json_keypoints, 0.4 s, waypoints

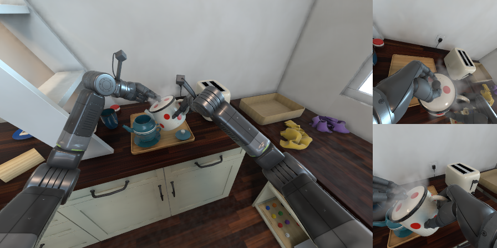R 600 36 231, 27 62 -74, 95 -32 8, 21, tips 14 2 126, 21 42 63, 6 33 89, -12 65 121, -34 78 112. L 624 128 279, 16 -83 -53, -93 -31 21, 13, tips 15 -27 124, 15 -63 125, 6 -45 63, -10 -42 56, -22 -42 51. Base. Head 0 38. Camera 83 2 561, 78 0 -62, 0 -100 0
{"right": {"points": [568.1, -38.1, 319.4, 581.1, 42.7, 229.3, 619.5, 29.9, 232.5], "thumb": [14.4, 2.2, 126.3], "index": [20.6, 42.4, 62.5], "middle": [5.6, 33.3, 89.2], "ring": [-11.5, 65.2, 120.8], "little": [-33.6, 78.5, 112.1]}, "left": {"points": [604.7, 227.3, 343.5, 608.5, 122.6, 282.9, 638.7, 132.7, 275.9], "thumb": [15.3, -26.6, 123.9], "index": [15.4, -63.3, 125.3], "middle": [6.2, -45.2, 62.6], "ring": [-10.1, -42.5, 56.1], "little": [-21.8, -41.5, 51.3]}, "base": [0.0, 0.0, 0.000], "head": [0.001, 0.663]}

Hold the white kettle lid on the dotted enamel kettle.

{"right": {"points": [569.7, -31.3, 337.0, 588.4, 41.7, 242.7, 612.7, 33.7, 244.9], "thumb": [16.7, 9.0, 127.1], "index": [20.6, 42.8, 58.0], "middle": [5.6, 33.4, 89.1], "ring": [-10.4, 62.3, 121.3], "little": [-33.6, 78.4, 112.3]}, "left": {"points": [606.8, 236.5, 339.6, 615.2, 129.7, 284.6, 633.6, 135.6, 279.6], "thumb": [16.0, -37.9, 121.1], "index": [16.4, -53.0, 122.4], "middle": [6.2, -44.4, 63.1], "ring": [-10.6, -42.0, 56.4], "little": [-21.1, -40.7, 52.2]}}
